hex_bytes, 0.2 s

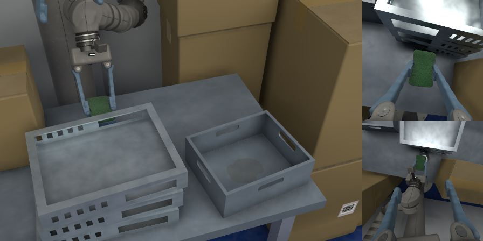R -247 434 858, 0 100 0, -78 0 -62, 124. L -213 706 829, 14 84 -53, -93 -7 -36, 49. Camera 797, 0 67 74, 100 0 0

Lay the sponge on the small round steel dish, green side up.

8008008008008008000007F085794182881486E9F1
